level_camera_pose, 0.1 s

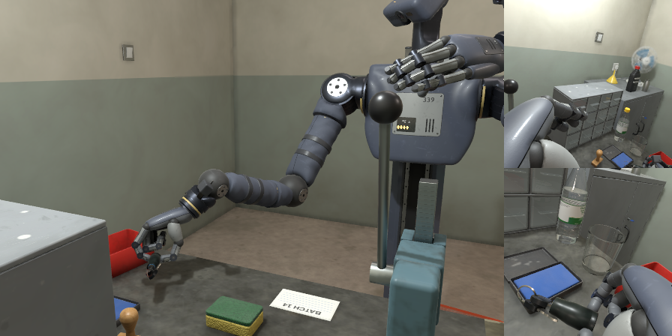R -217 411 845, -13 90 -43, -98 -17 -8, 8, tips 17 30 106, 18 63 108, 6 45 63, -10 42 56, -22 42 51. L 257 21 695, -68 57 45, 69 29 66, 96, tips 15 12 123, 21 -106 124, 4 -106 125, -13 -107 122, -28 -104 102. Camera 473, 0 23 97, 100 1 0
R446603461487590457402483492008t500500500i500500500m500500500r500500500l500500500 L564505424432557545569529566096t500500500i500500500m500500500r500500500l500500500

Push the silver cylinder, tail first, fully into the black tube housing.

R451603462495590457404484477000t502521488i505477485l501500500
